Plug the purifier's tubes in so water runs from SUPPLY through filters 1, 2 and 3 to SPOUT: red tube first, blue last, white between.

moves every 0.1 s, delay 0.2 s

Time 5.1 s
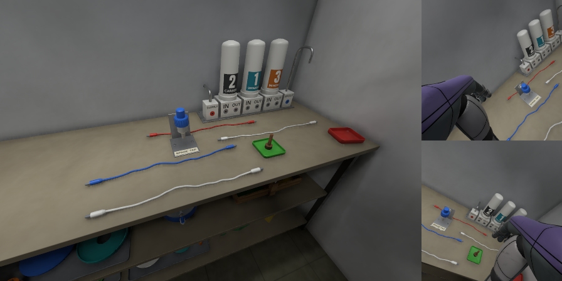C537 R547487311500600500485500599096t515488623i521606624m504606625r487607622e598474240 L450483307500600500515500401096t515512623i521394624m504394625r487393622e406487256 E492536

hold
E510507
E535525
E564545
E581558
E575553
E549536
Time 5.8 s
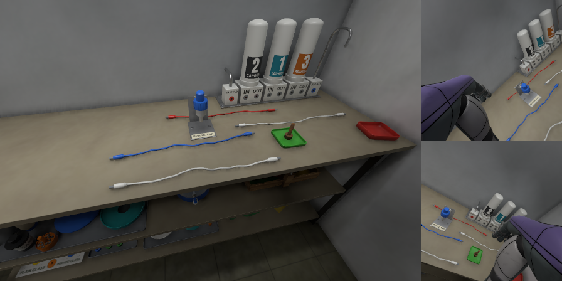C547 R567483298500600500511500599096t515488623i521606624m504606625r487607622e598470217 L471479318500600500489500401096t515512623i521394624m504394625r487393622e416483280 E507547

hold
hold
hold
hold
hold
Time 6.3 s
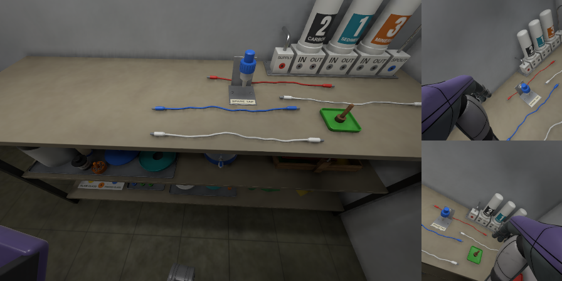C552 R575481291500600500523500597096t515488623i521606624m504606625r487607622e595468205 L483478322500600500477500403096t515512623i521394624m504394625r487393622e423481291 E514552

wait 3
R500501500e501498499 L500501500e498499500
Re502496498 Le497498501
Re503494498 Le496497501
Re503494498 Le495496501
Re503493497 Le495495500
Re504491497 Le494494500
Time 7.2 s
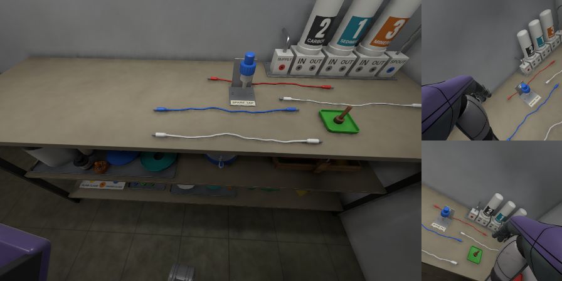C552 R575485292500600500523500597096t515488623i521606624m504606625r487607622e596470205 L483482323500600500477500403096t515512623i521394624m504394625r487393622e422484292 E514552

Re505490497 Le493493501
R500501501e505489497 L500501501e493493501
Re505488496 Le492492500
Re505487496 Le492491500
Re505486496 Le492490500
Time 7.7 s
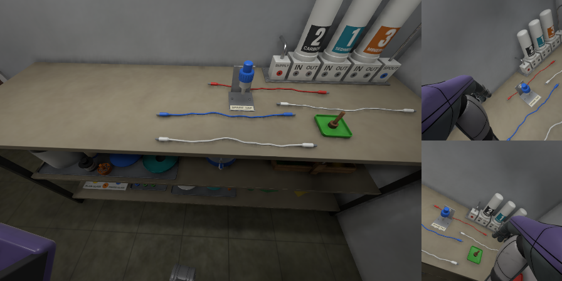C552 R575494294500600500523500597096t515488623i521606624m504606625r487607622e599473206 L483490325500600500477500403096t515512623i521394624m504394625r487393622e419489294 E514552

R500501500e505485496 L500501500e492490499
Re504485496 Le492490499
Re504485497 Le492490499
Re504485498 Le493490499
Re504484498 Le493489498
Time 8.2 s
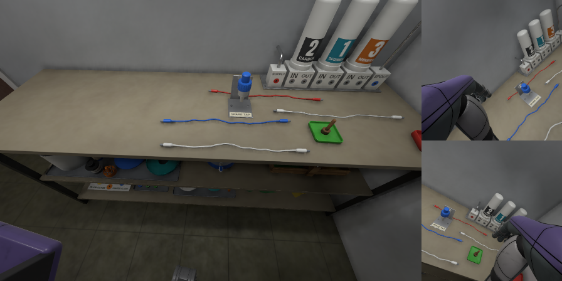C552 R576505296500600500523500597096t515488623i521606624m504606625r487607622e602476206 L484502328500600500477500403096t515512623i521394624m504394625r487393622e415494296 E514552

Re504483497 Le493488497
Re503483498 Le493488497
Re502482498 Le493487497
Re502482498 Le494488497
Re502480498 Le494487496
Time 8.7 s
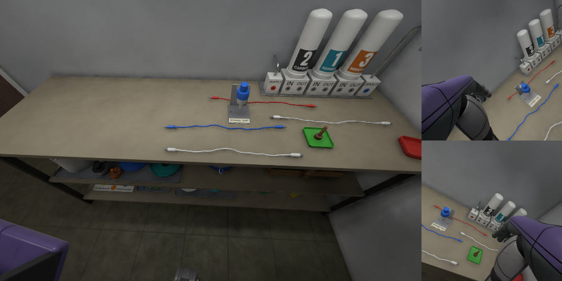C552 R577516299500600500523500597096t515488623i521606624m504606625r487607622e604478208 L485512331500600500477500403096t515512623i521394624m504394625r487393622e412499298 E514552

Re501479499 L500500500e493485495
Re501479499 Le494485494
Re500481499 Le495487494
R500499500e499485500 L500500500e496490495
Re499488500 L500499500e497492496
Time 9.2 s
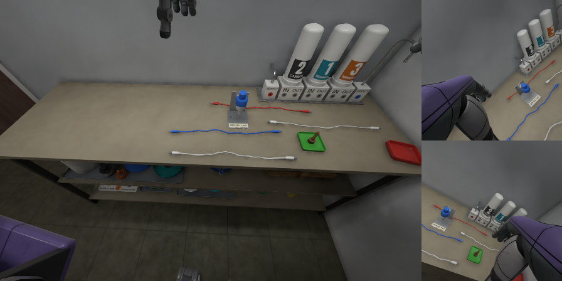C552 R578530304500600500523500597096t515488623i521606624m504606625r487607622e606480212 L486526336500600500477500403096t515512623i521394624m504394625r487393622e410505300 E514552

Re499490499 Le498493497
Re500492499 Le498494497
R500499499 L500499499
hold
hold
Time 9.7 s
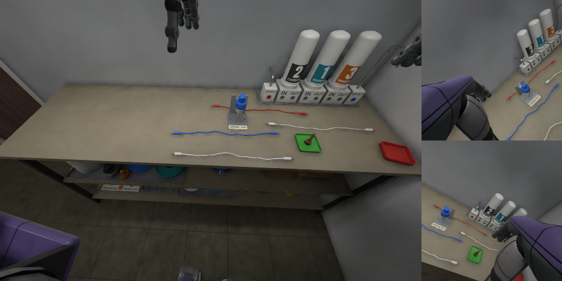C552 R578533306500600500523500597096t515488623i521606624m504606625r487607622e606480214 L486530338500600500477500403096t515512623i521394624m504394625r487393622e410506301 E514552

hold
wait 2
L500499500
Ri499500500m500493500r500499500
Ri497500500m500467494r500480501
Ri495500500m501445473r501448487
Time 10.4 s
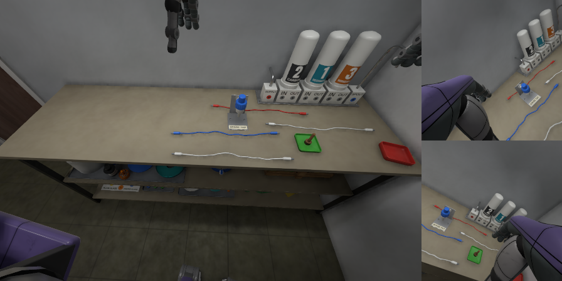C552 R578533306500600500523500597096t515488623i521606624m504605625r487606622e606480214 L486530338500600500477500403096t515512623i521394624m504394625r487393622e410506301 E514552

Ri495500500m502449457r502438457
Rm502472461r502458447
Rm501492478r502486461
Rm500497492r501498487
Rm500500495r500500495
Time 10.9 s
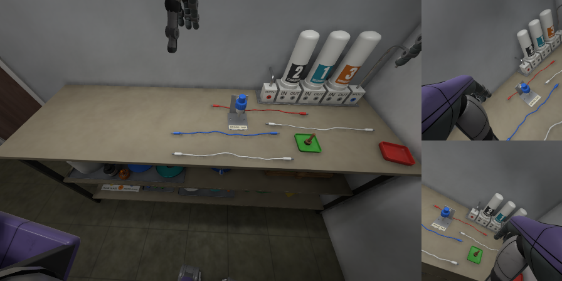C552 R578533306500600500523500597072t515488623i515605624m506544580r490540571e606480214 L486529338500600500477500403096t515512623i521394624m504394625r487393622e410506301 E514552

hold
Rr500501497
hold
R498501500500501503500
R495502500500503508500e502500499
R491502501501505514500e504503498
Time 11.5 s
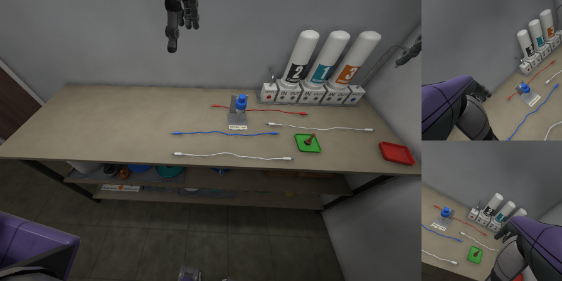C552 R578533306500600500523500597072t515488623i515605624m506544575r490540566e607480214 L486529338500600500477500403096t515512623i521394624m504394625r487393622e410506301 E514552

R486502502501508521500e506507498
R482502503500511528500e508512498
R480497504500514534500e510514496
R479492506499517539500e512517495
R481486509498520545500e513520495
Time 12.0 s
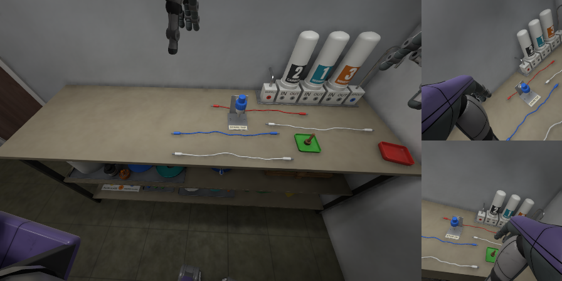C552 R569534308458590504537513592072t515488623i515605624m506544575r490540566e610485213 L486530338500600500477500403096t515512623i521394624m504394625r487393622e410506301 E514552

R485481512496523551500e513523495
R492473516495526556500e514526493
R503469519492528561500e514529493
R516468521489529565500e513531493
R531471523487529568500e512533494
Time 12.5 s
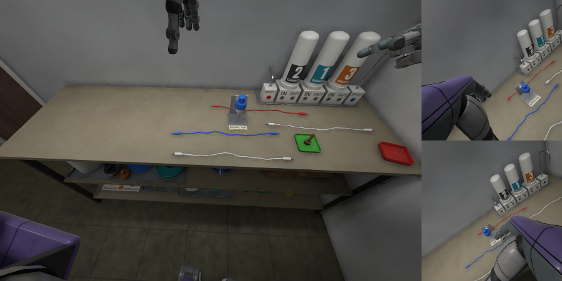C552 R560522315409530528541556572072t515488623i515605624m506544575r490540566e617497211 L486530338500600500477500403096t515512623i521394624m504394625r487393622e410506301 E514552

R547477524485530573500e511536493
R560490522483529574500
R571506520480529578500
R578522516480529578500
R580541511481529578500
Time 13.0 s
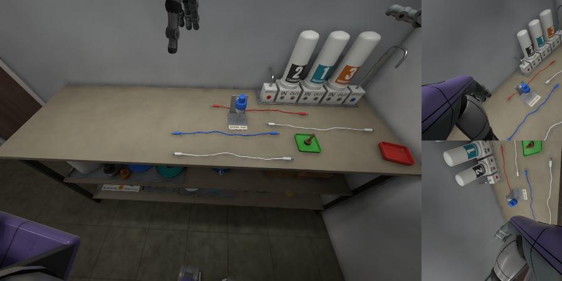C552 R585507329462447575469584544072t515488623i515605624m506544575r490540566e622515207 L486530338500600500477500403096t515512623i521394624m504394625r487393622e410506301 E514552

R575557504482528576500
R567574497482528577500
R551583489482527574500e498538496
R534589484482526570500e496539496
R524589479484526568500e494539496
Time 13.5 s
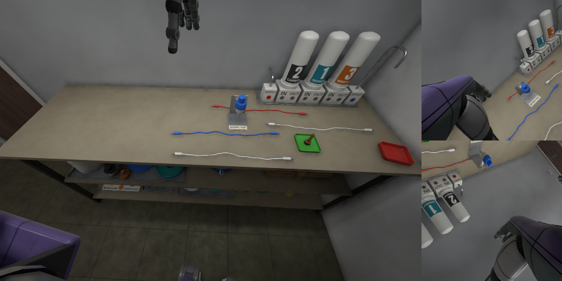C552 R628538332560501580420507559072t515488623i515605624m506544575r490540566e623536205 L486530338500600500477500403096t515512623i521394624m504394625r487393622e410506301 E514552

R523586474486530568500e491541496
R524582470487533564500e488543497
R517572470488531558500e486541499
R505566472489527552500e485538499
R495557475491524547500e485533500
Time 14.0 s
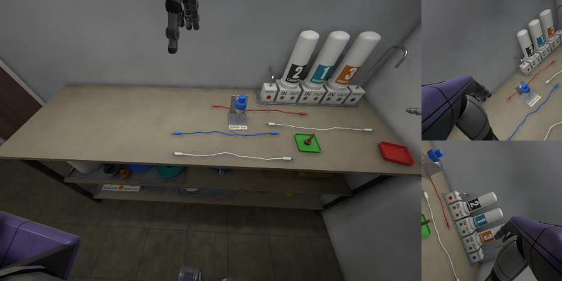C552 R641587317533586538489463592072t515488623i515605624m506544575r490540566e618557203 L486530338500600500477500403096t515512623i521394624m504394625r487393622e410506301 E514552

R490545480492519539500e487526500
R488535484493515532500e488521501
R488527488495511526500e490516501
R491516492497508518500e493510500
R494510495498504510500
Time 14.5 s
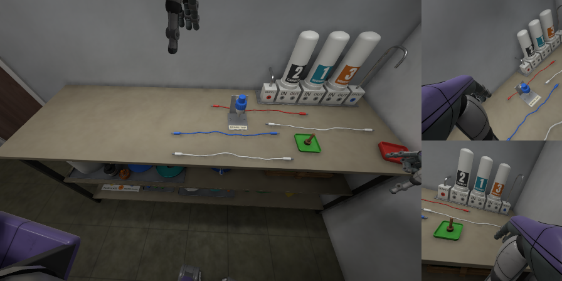C552 R635613305471593523543492590072t515488623i515605624m506544575r490540566e611571203 L486530338500600500477500403096t515512623i521394624m504394625r487393622e410506301 E514552

hold
R499500500
R500500500500500500500
R500500500
hold
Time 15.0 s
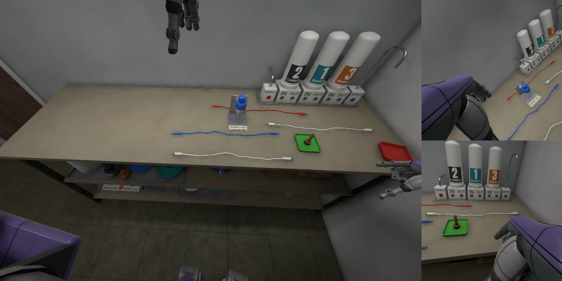C552 R632617303460589522549500587072t515488623i515605624m506544575r490540566e610573203 L486530338500600500477500403096t515512623i521394624m504394625r487393622e410506301 E514552

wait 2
B503498504
B511492512
B521486524
B531480534
B539475543
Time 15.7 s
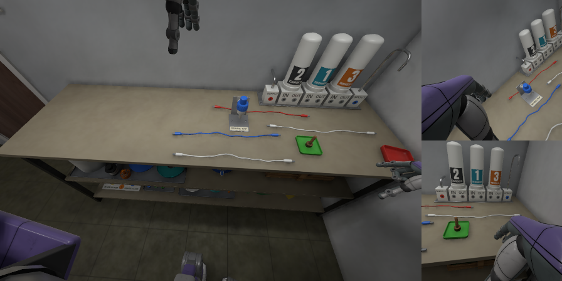C552 R632616304461589523549499587072t515488623i515605624m506544575r490540566e611573204 L487530338500600500477500403096t515512623i521394624m504394625r487393622e411506302 E514552

B545471549
B548469554
B550468556
B548469554
B546471551
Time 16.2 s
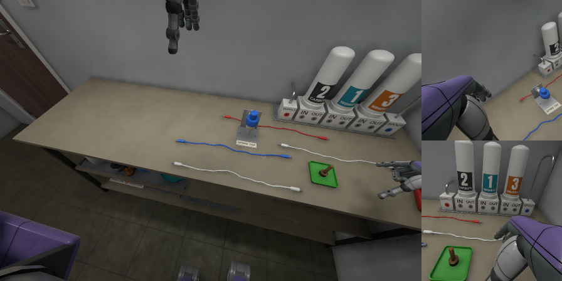C552 R632617303460589522549500587072t515488623i515605624m506544575r490540566e609573203 L486530338500600500477500403096t515512623i521394624m504394625r487393622e409506301 E514552

B540475544
B533479537
B523484527
B513491516
hold
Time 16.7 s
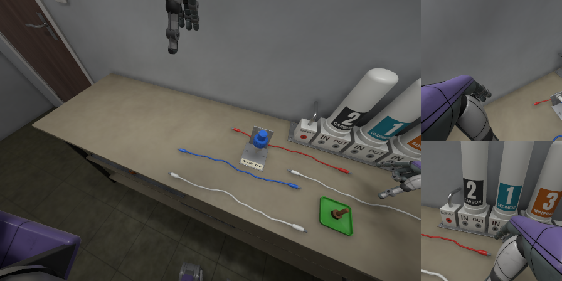C552 R632617303460589522549500587072t515488623i515605624m506544575r490540566e609572203 L486530338500600500477500403096t515512623i521394624m504394625r487393622e409506300 E514552

hold
hold
hold
hold
hold
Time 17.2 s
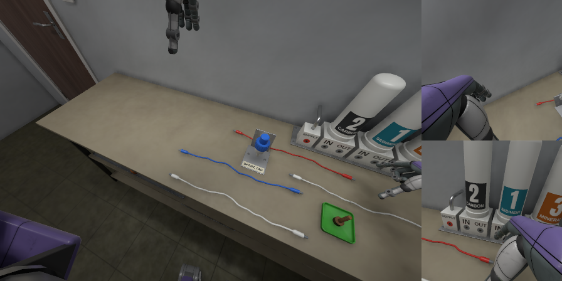C552 R632617303460589522549500587072t515488623i515605624m506544575r490540566e610573203 L486530338500600500477500403096t515512623i521394624m504394625r487393622e410506301 E514552

hold
hold
hold
hold
hold
hold
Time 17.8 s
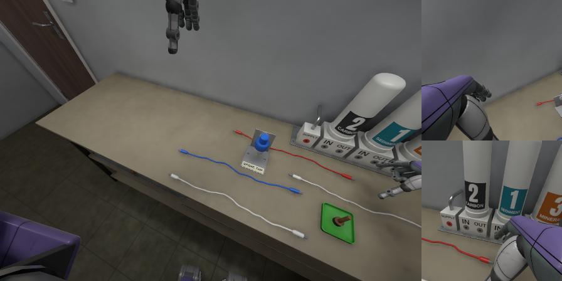C552 R632617303460589522549500587072t515488623i515605624m506544575r490540566e610573203 L486530338500600500477500403096t515512623i521394624m504394625r487393622e410506301 E514552

hold
R502506504t500503501i500492502
R505513508t500508502i500486502
R507521511t500511501i500484497
R509527513t500512500i500488493
R508531512t500509498i500490486
R507531511500501499500t500509493i501489486
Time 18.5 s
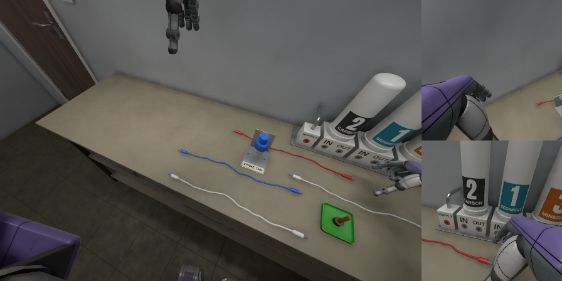C552 R634623307460589522549500587054t515497625i515588624m506544575r490540566e608576210 L486530338500600500477500403096t515512623i521394624m504394625r487393622e410506301 E514552

R504525506t500512486i501490490
R502518503t500511485i501490496
R500510501499501500500t501511489i501494499
Rt501510495i501495500
R500500500500500500500t501509498
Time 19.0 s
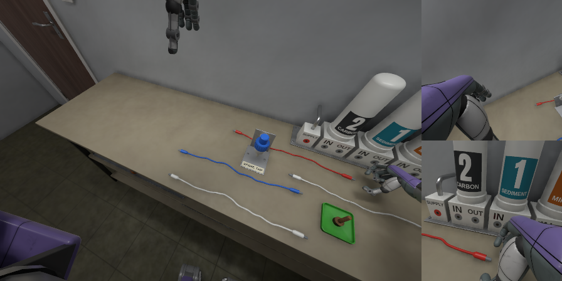C552 R637637311460589522550500587026t516516609i517571608m506544575r490540566e605581218 L486530338500600500477500403096t515512623i521394624m504394625r487393622e410506301 E514552

Rt500505498i501491497m500500498r500500499
Rt500497500i500499500m500500499r500499500
Rt501500500r500500501
Rt501501500i500501501r500500501
R499501501t500502499i500500499
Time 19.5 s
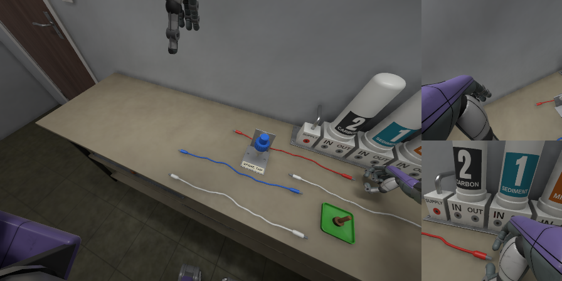C552 R637637311460589522549500587018t517522607i517567608m506544574r490540566e605581218 L486530338500600500477500403096t515512623i521394624m504394625r487393622e410506301 E514552

R498503503t499499500i499502500
R498504504i499504500
R498503504
R498503504t500499500i500502500
R497504504i500501500
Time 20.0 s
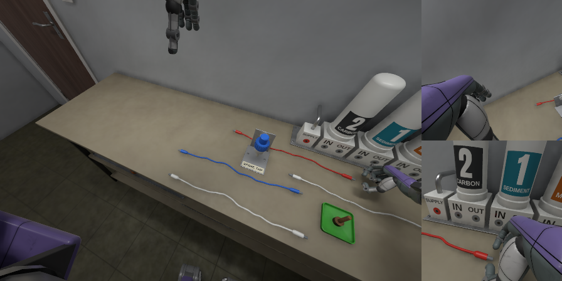C552 R636638312460589522550500587018t517523607i517570608m506544574r490540566e604582219 L486530338500600500477500403096t515512623i521394624m504394625r487393622e410506301 E514552

R497504504
R498503504
R498503504
R498504505
R498504505500499500500
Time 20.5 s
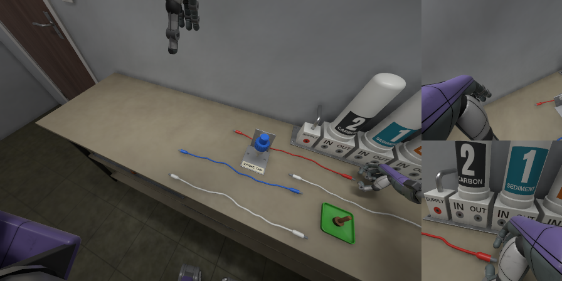C552 R635640314460589522550500587020t517523606i517571608m506544574r490540566e603582221 L486530338500600500477500403096t515512623i521394624m504394625r487393622e410506301 E514552

R497503504
R498504503
R499505503
R499505503
R499505502
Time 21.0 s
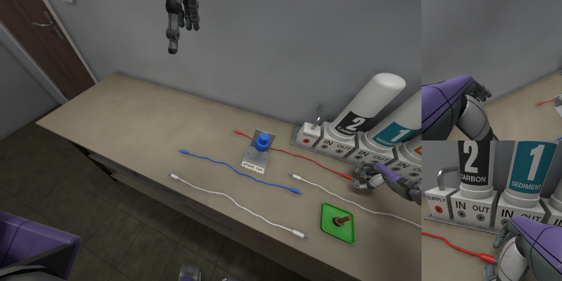C552 R634642317460589522549500587020t517523606i517571608m506544574r490540566e602583224 L486530338500600500477500403096t515512623i521394624m504394625r487393622e410506301 E514552

R499505502
R499505503
R499505502
R499505501
R499505501
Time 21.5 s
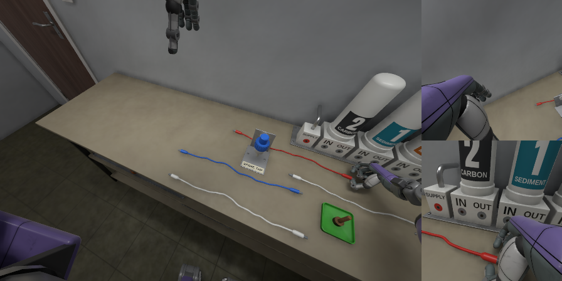C552 R633645318460589522549500587020t517523606i517571608m506544574r490540566e601584226 L486530338500600500477500403096t515512623i521394624m504394625r487393622e410506301 E514552

R500504500
R500505500
R500505500
R500505500
R500504500
